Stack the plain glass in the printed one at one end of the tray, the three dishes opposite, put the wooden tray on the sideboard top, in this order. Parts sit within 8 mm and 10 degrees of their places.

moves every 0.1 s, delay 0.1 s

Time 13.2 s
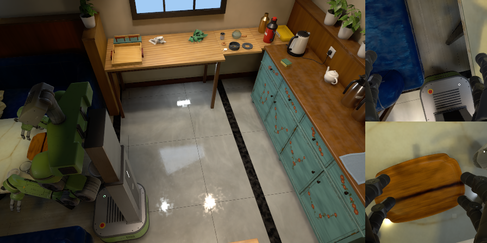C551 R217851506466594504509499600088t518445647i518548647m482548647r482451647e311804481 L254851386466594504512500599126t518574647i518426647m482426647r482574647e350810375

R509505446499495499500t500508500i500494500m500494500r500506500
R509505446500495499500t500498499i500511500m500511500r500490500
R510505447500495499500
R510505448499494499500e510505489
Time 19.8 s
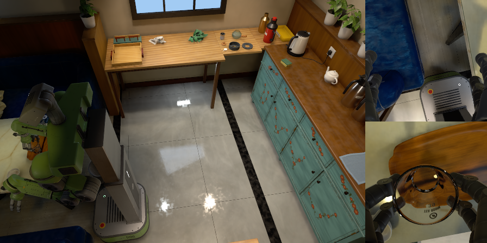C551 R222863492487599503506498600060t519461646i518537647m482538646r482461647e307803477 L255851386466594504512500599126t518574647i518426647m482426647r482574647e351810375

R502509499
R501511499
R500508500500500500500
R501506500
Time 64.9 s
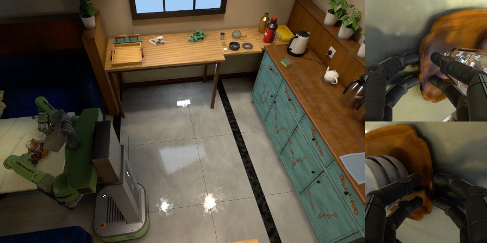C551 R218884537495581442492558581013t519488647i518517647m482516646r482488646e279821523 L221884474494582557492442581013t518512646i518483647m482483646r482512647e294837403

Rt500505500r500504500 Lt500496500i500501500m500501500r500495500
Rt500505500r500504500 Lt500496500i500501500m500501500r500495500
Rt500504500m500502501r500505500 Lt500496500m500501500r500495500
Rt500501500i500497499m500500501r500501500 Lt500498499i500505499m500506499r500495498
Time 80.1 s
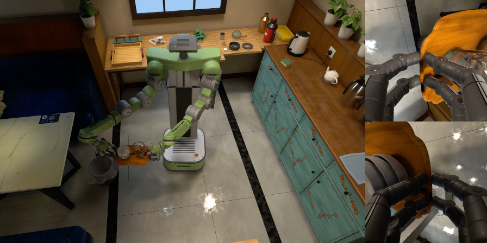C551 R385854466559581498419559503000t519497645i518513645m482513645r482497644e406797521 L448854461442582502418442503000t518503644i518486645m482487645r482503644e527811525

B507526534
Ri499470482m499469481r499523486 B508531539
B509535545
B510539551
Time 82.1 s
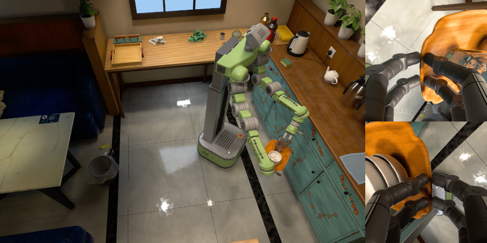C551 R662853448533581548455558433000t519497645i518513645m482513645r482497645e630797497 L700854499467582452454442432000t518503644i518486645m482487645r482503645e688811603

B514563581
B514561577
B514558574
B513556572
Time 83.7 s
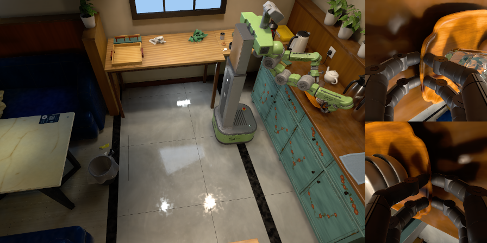C551 R794853579496581558506558419000t519497645i518513645m482513645r482497645e736797591 L793854642504581442506442419000t518503644i518486645m482487645r482503645e720811711

hold
hold
hold
Ri499470483m499469481r499523487 Lt501488494i499530483m499531482r499476486
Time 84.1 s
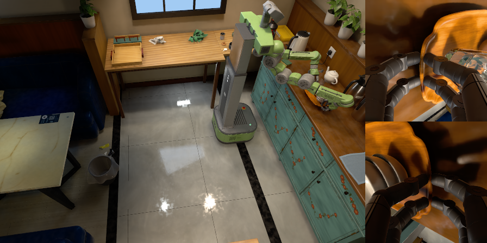C551 R796853582495581558507558419000t519497645i518513645m482513645r482497645e738797594 L794854645505582442507442419000t518503644i518486645m482487645r482503645e720811713

hold
hold
hold
hold
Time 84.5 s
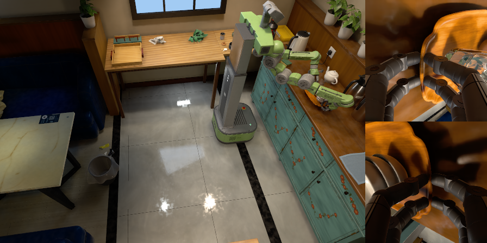C551 R796853582495581558507558419000t519497645i518513645m482513645r482497645e738797594 L794854645505582442507442419001t518503644i518486645m482487645r482503645e720811714

R498498501 L498499501
hold
R498498502
R498498502 L499498501
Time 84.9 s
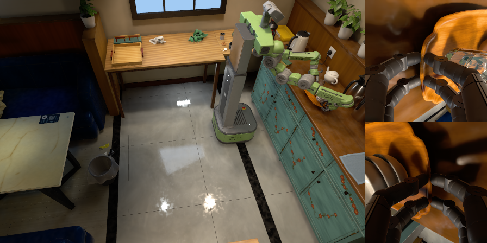C551 R796854582495581558507559419000t519496645i518513645m482513645r482496645e738797594 L794854645505581442507442419001t518503645i518487645m482487645r482503645e720811714

R498499502 L499499501
R498500502i499470483m499469481r499523486e502503499 L498500500e503501498
R498501502e502504499 L498500500e503502498
R498501502e502504499 L498501501e503502498
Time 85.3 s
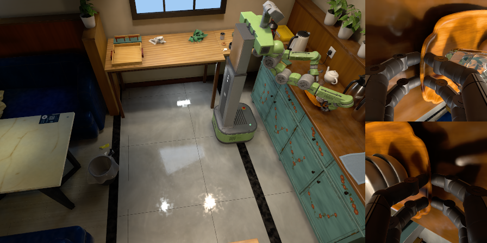C551 R796855582495581558507559419000t519496645i518513645m482513645r482496645e738798594 L794855645505581442507442419001t518503644i518487645m482487645r482503645e720812714

R499501502e502504499 L499501501e503502498
R498501502e502504499 L498502501e503503498
R498501502e502504499 L498502500e503503498
R498502502e502505499 L498501500e503503498
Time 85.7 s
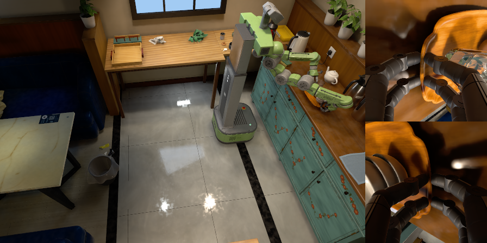C551 R796856582495581558507559419000t519496645i518513645m482513645r482496645e738800594 L794857645505581442507442419001t518503645i518487645m482487645r482503645e720814714

R498502502e502505499 L498502500e503503498
R498502502e502505499 L498502501e503503498
R498502502e502505499 L498502501e503503498
R498502502e502505499 L499502501t501487493i499529483m499531481r499476485e503503498
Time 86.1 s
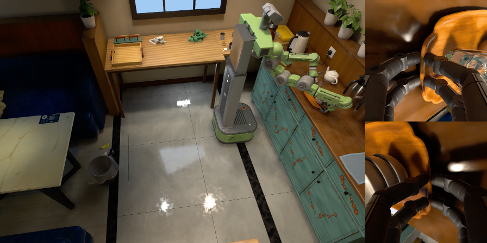C551 R796859582495581558507559419000t519496645i518513645m482513645r482496645e738802594 L794859645505581442507442419001t518503645i518487645m482487645r482503645e720816714

R499502502e502505499 L499502500e503503498
R499502502e502505499 L498502500e503503498
R498502502e502506499 L498504501i499529483m499530482r499476485e502504498
R499499501e501501499 L499499501500500500500e502499499
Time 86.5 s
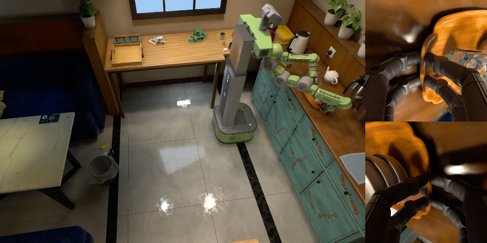C551 R796860582496581558507558419000t519496645i518513645m482513645r482496645e738804594 L794860645505581442506442419001t519503645i518487645m482487645r482503645e720818714

hold
hold
Ri499471483m499470482r499524486
hold
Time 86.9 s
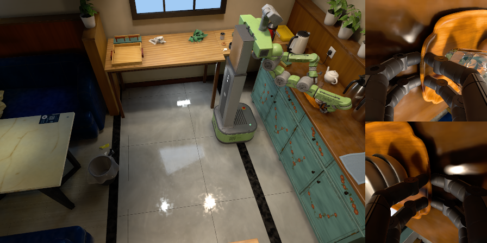C551 R796860582495581558507559419001t519496645i518513645m482513645r482496645e738803594 L794860645505581442506441419001t519504645i518487645m482487645r482504645e720818714

Rt500513492i499473485m499472484r499522487 Lt501488494i499526486m499527485r499478487
R498499501t500506497i499487495m499487494r499510495 Lt500494497i500513495m500513494r500489495
Rt500499500i500500501m500500501r500500501 L499499502t500501500i500500501m500500501r500500501
R498499500i500501500m500501500r500499500 Lt500501500i500499500m500499500r500501500
Rt500499500i500502500m500502500r500499500 Lt500502500i500499500m500499500r500501500
Rt500499499i500502499m500502499r500498499 Lt500502500i500498499m500498499r500502499
Rt500497500i500504500m500504500r500497500 Lt500503500i500496500m500496500r500503500
Rt500491501i500508501m500508501r500491501 L498500502t500508500i500493500m500493500r500510500
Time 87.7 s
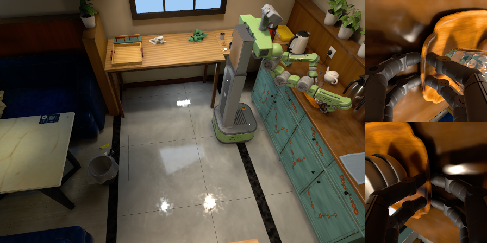C551 R796860582495581558507558419006t519493645i518514645m482514645r482492645e738803593 L794860646505581442506442419007t518507645i518485645m482485645r482507645e720817714

R499499499t500491501i500509502m500510502r500491501e501505498 L498500504t500508501i500491501m500492501e501499500
R499499498i500510502m500511502 L498497508t500506501i500491502m500491502r500507501e500499503
R499500496i500510502m500511502 L498493512t500503501i500491502m500491502e498499505
R499497494i500510502m500511502 L496483513501501499500i500492502m500492502e496495505
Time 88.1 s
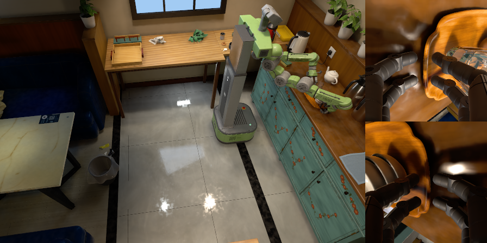C551 R796859581496581558507558419019t519484646i518518645m482519645r482484646e739804593 L793858649505581442506442419022t518515646i518477646m482477646r482516646e719817715

R498494492i500510502m500511503 L492472510502502498500i500497501m500498501e496491503
R498488492i500509502m500510503 L482467507504505496500i500504500m500504500
R497482494499501499500 L472468506505507495500i500507500m500507500
R493477495496505498500i500496500m500498500 L470469506506507495500i500507499m500507499
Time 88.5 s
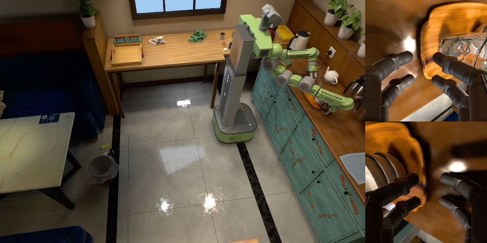C551 R797855577496581558507558419029t519484646i518528647m482530648r482483646e739799590 L787846652507584446498446416023t518516646i518477647m482478647r482516646e714814717

R487476495492509498500i500492499m500492499 L472472506506507495500t500501500i500506500m500506500
R483476494490510498500i500490499m500490498 L476477505505506496500e490498498
R481477494490511498500i500492499m500491499 L480482504504505497500m500502500e494503497
R483479493490511498500m500493500 L487488502503504498500e498501497
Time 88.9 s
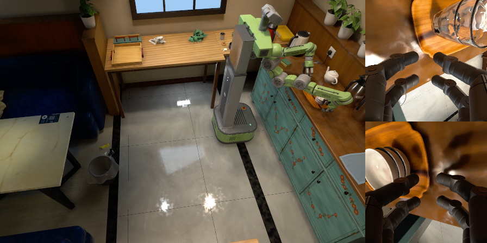C551 R791846574505588548498548412021t519484646i518520647m482522647r482483646e732799594 L778837654508587451489452413018t518517646i518482647m482483647r482516646e709812717

R484481494491510498500m500496500
R485481495491509498500i500499500
R486483495492508498500
R488486496494507499500e490505507 Le501499499
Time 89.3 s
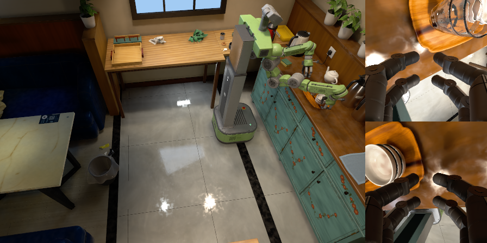C551 R785839571515593533485535408017t519484646i518517646m482517647r482483646e722800600 L776835654508588453486454412018t518517646i518483647m482484647r482516646e708813717

R490488497495506499500e493505505 Le501498499
R494492498496504499500
R497496500
hold
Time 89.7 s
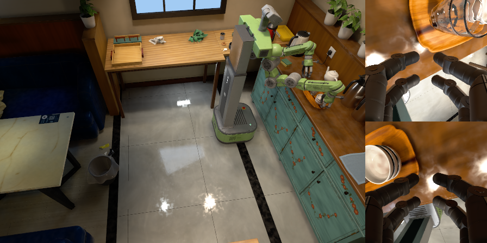C551 R782835569519595525478529407017t519484646i518517646m482517647r482483646e718802603 L776835654508588453486454412018t518517646i518483647m482484647r482516646e708812717

hold
hold
hold
hold
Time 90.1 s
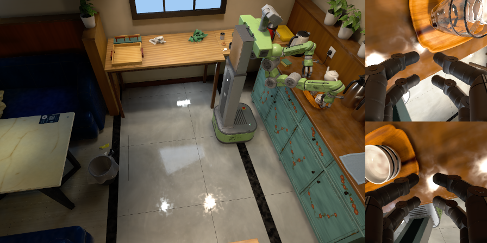C551 R782835569518595526479529407017t519484646i518517646m482517647r482483646e718802603 L776835654508588453486454412018t518517646i518483647m482484647r482516646e708812717

hold
hold
hold
hold
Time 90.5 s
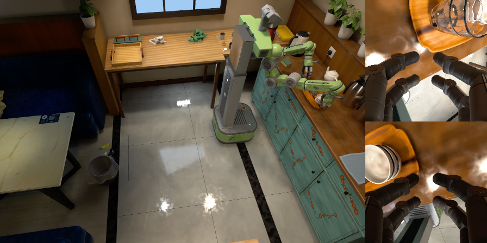C551 R782835569518595526479529407017t519484646i518517646m482517647r482483646e718802603 L776835654508588452486454412018t518517646i518483647m482484647r482516646e708812717

hold
hold
hold
hold
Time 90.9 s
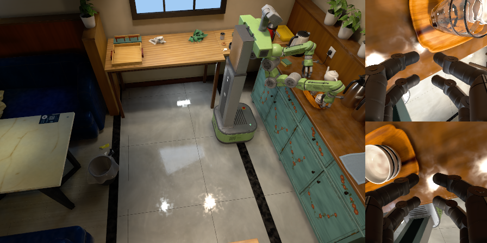C551 R782835569518595526479529407017t519484646i518517646m482517647r482483646e718802603 L776835654508588452486454412018t518517646i518483647m482484647r482516646e708812717

done
